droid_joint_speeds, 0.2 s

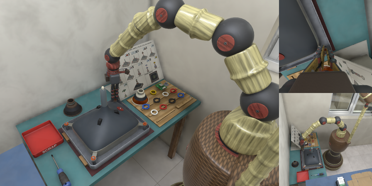R joints 2 43 30 65 0 41 -61, 722 -24 73, 1 0 -100, 86 -51 1, 8. Torso joints 228. Base. Camera 81 609 834, 45 -63 -63, -79 -61 5

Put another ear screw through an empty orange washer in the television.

[0.01, 0.04, -0.03, -0.04, -0.02, 0.03, 2.00, 1.00, 0.000, 0.000, 0.000, 0.00]
